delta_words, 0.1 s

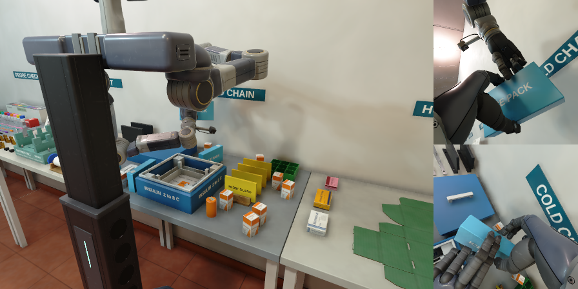R -81 249 1200, 0 97 -25, -7 25 97, 48, tips 15 15 124, 24 79 126, 6 79 125, -10 40 66, -21 39 59. L -112 287 1182, -4 26 97, 1 97 -26, 85, tips 14 4 125, 24 -97 126, 6 -96 126, -10 -43 56, -22 -42 51. Base. Camera 589, 0 36 93, 100 0 0

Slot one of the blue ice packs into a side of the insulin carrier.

R right 0 close 2t500502500i500498500m500497500l500500500 L up 1 tipaway 0 close 15t504455498i499519502m500523498r500500500l500500500 B500500500
